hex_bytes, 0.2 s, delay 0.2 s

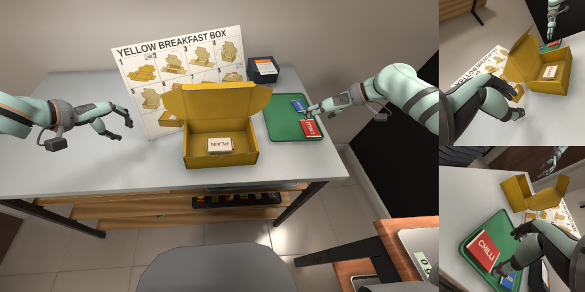R 344 463 458, -2 94 34, -100 -1 -4, 71, tips 13 -3 105, 17 81 106, 3 81 106. L -244 366 310, 27 96 8, -49 21 -84, 28, tips 13 -19 105, 18 -60 105, 3 -60 105. Base. Camera 1404, 0 81 58, 100 -1 0

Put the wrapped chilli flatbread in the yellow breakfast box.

8048018008008008001E98008008008008008008008008008028057FD800800800A8B800800800800800800800800800800800800
